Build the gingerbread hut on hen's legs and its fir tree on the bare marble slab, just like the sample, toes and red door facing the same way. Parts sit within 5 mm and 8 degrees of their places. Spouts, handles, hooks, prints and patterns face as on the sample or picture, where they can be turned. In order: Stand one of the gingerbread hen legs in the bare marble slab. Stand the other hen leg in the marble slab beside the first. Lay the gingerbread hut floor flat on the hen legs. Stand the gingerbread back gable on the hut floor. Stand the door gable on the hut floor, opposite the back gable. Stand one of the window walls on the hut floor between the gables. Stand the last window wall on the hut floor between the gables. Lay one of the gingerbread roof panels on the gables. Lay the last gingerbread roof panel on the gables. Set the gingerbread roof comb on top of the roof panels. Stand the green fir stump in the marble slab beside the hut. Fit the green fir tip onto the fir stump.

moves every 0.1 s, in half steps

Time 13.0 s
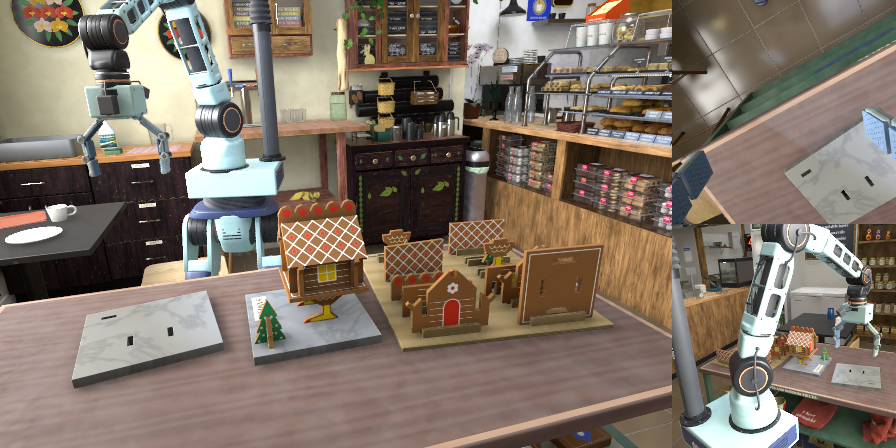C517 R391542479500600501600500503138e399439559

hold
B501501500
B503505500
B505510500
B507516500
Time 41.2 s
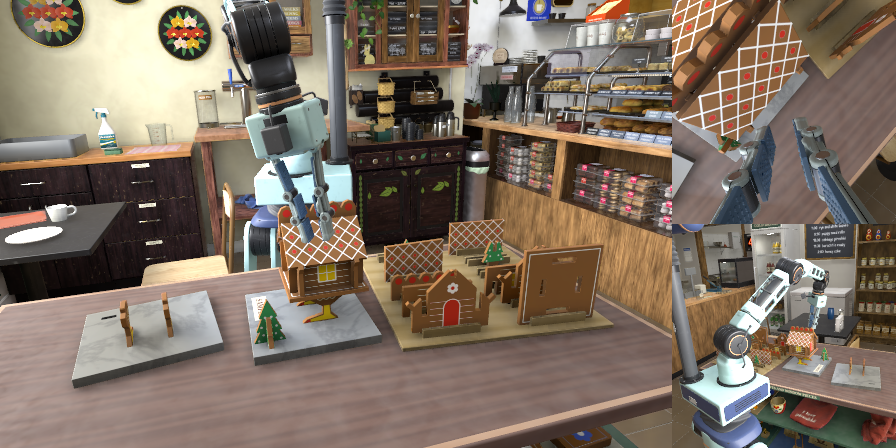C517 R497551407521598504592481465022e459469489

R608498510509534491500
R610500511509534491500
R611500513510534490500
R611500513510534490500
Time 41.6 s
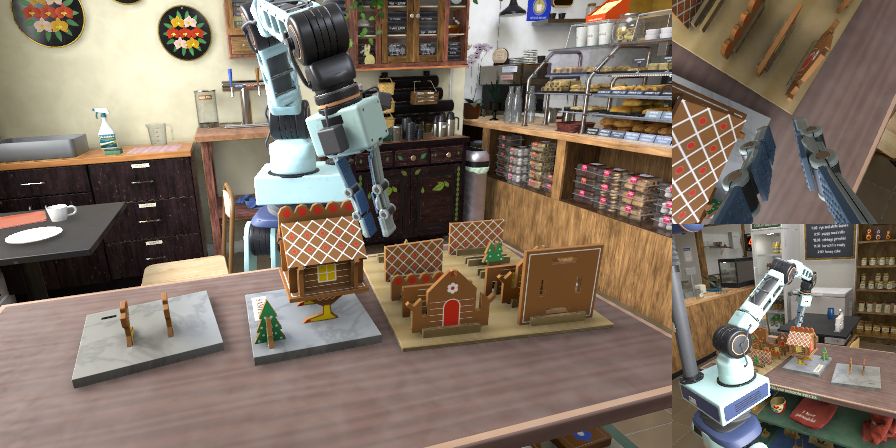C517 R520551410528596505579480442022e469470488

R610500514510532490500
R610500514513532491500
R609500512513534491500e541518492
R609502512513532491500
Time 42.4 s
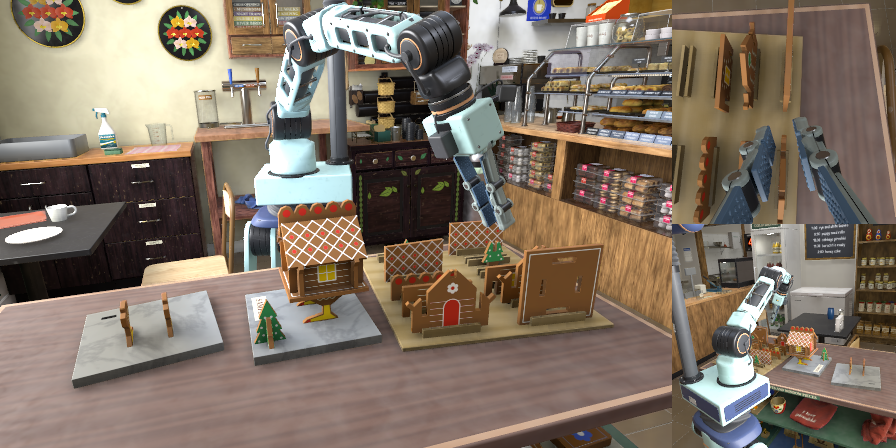C517 R568551417542591508540489409022e491479486

R609502512516532492500
R607504513516530492500
R590514511512526493500
R570524508511520494500
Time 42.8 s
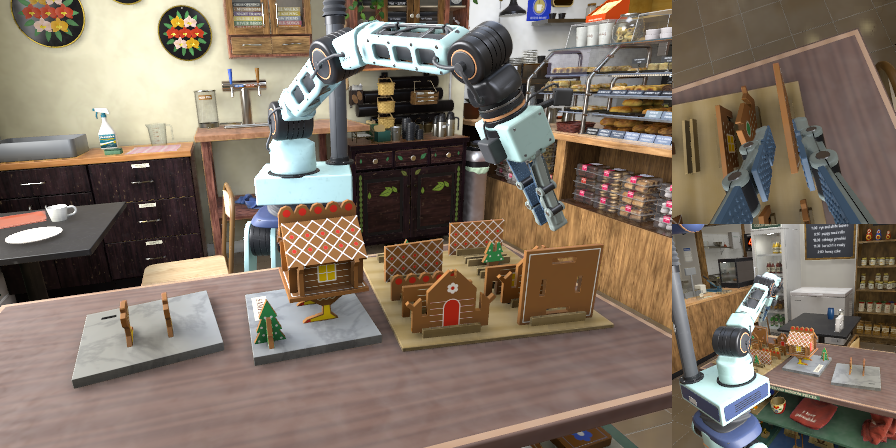C517 R587553419547588508522498402022e503488485

R543526504506512494500
R519524501503506496500
R505514502
hold
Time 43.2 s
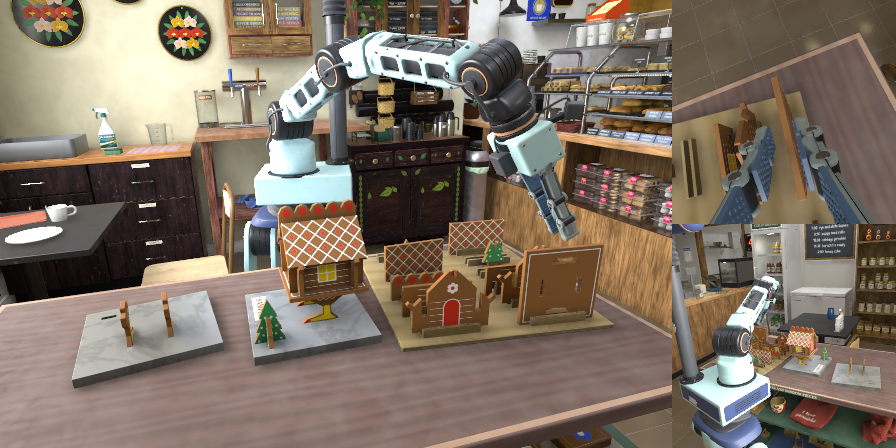C517 R593558420549587508516500401022e506492485

hold
hold
R502508499
R502518499
R502532499501500502500
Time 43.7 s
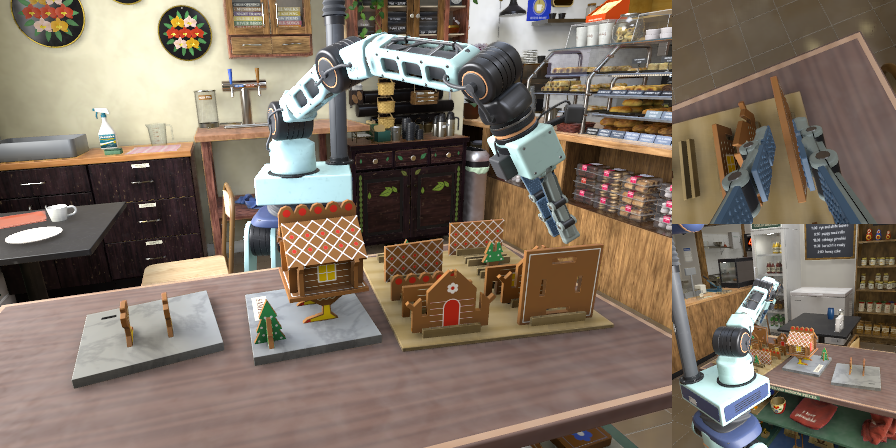C517 R593559420550587508516500401022e507492485

R501540497
R502542499
R500538500
R498528501
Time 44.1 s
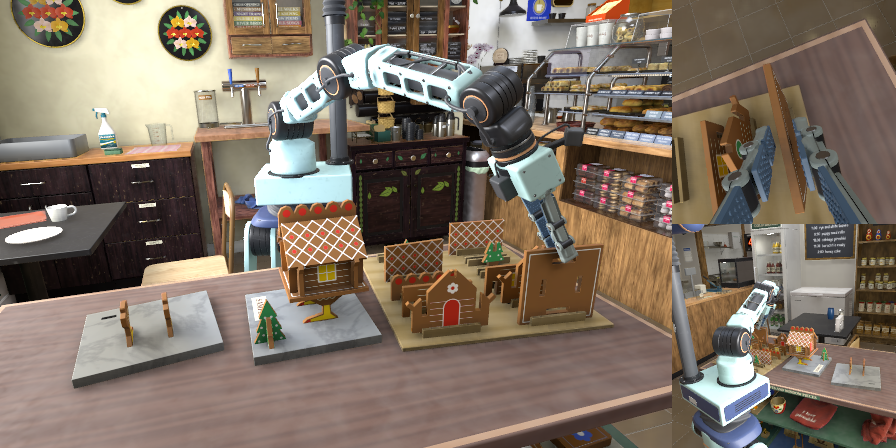C517 R593568420549587509516501401022e507496484

R498516501
R500506500
hold
hold
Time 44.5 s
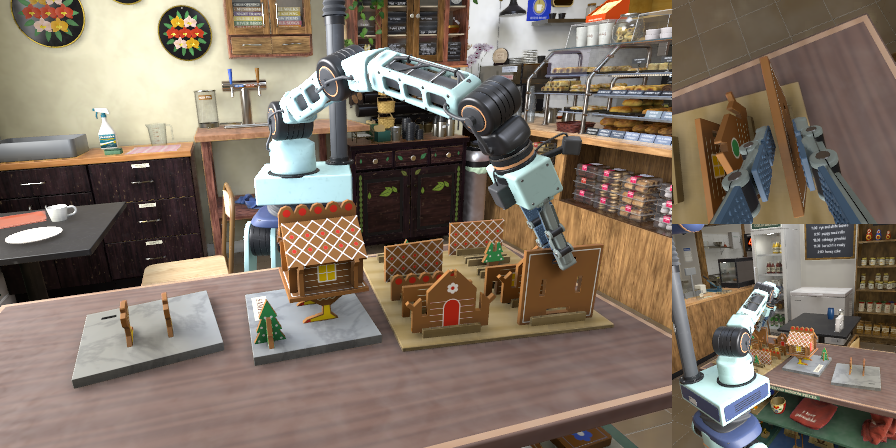C517 R593570420549587508516501401022e507496483

R500500500500500500478
hold
hold
hold
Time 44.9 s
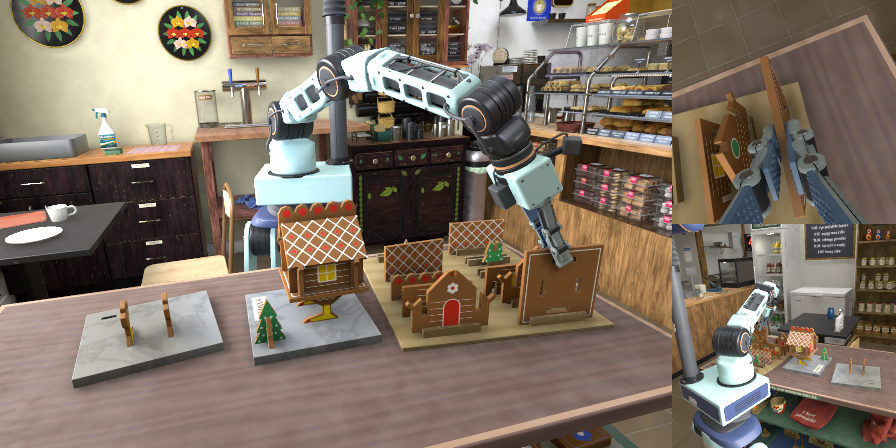C517 R593570420549587508516501401008e507496483

hold
hold
hold
hold
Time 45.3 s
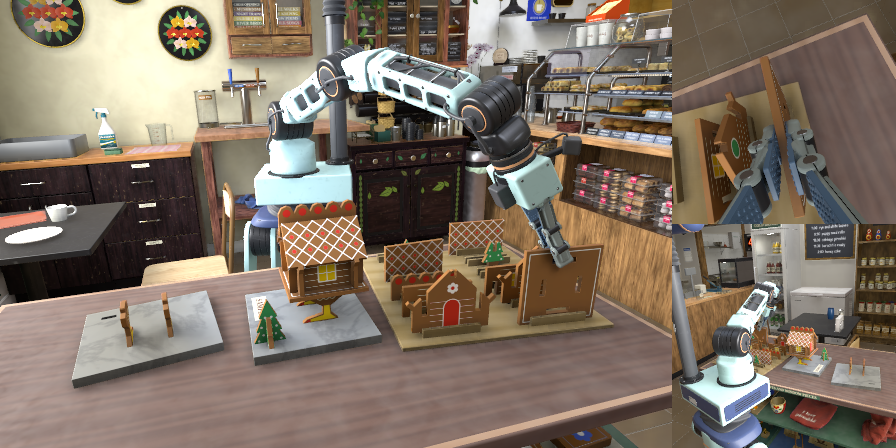C517 R593570420549587508516501401007e507496483

R500498500
R500488500
R500476500
R500460500
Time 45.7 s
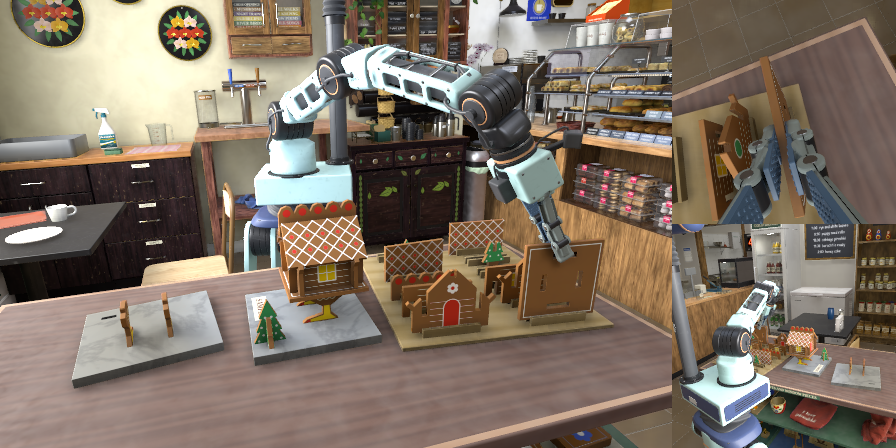C517 R593567420549587508516501401007e507495484

R497446499
R487426498497500499500
R472414495494498497500
R447414490489496492500
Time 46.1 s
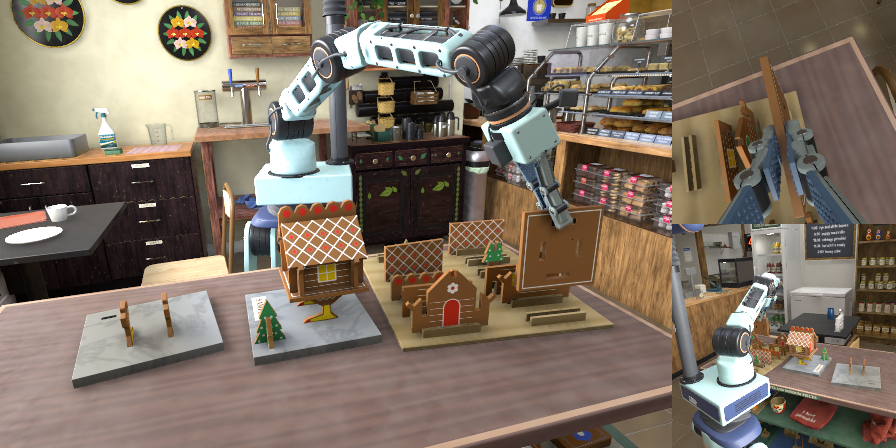C517 R589551419551586506516497401007e504487486

R424430486485496490500e415414516
R406452485481494490500e399416520
R397472485478494489500
R392490485478494489500
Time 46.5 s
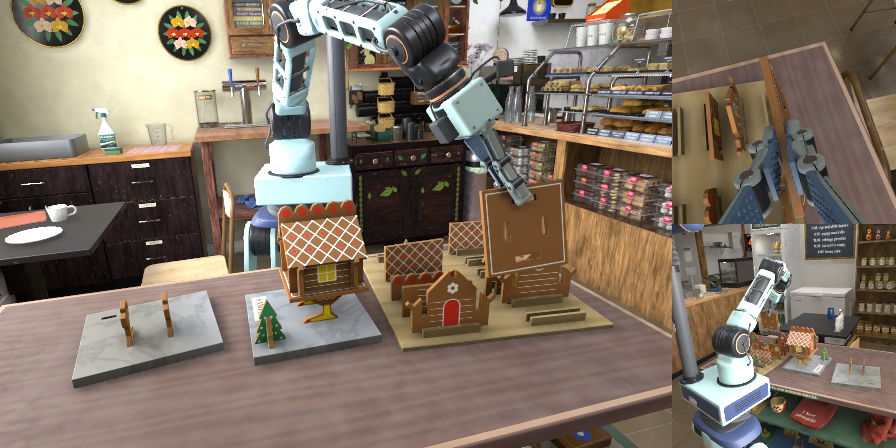C517 R569542415558581495519480404007e484469490

R391502483478494489500
R393506482478494489500
R391506483476494490500
R392506485477494492500
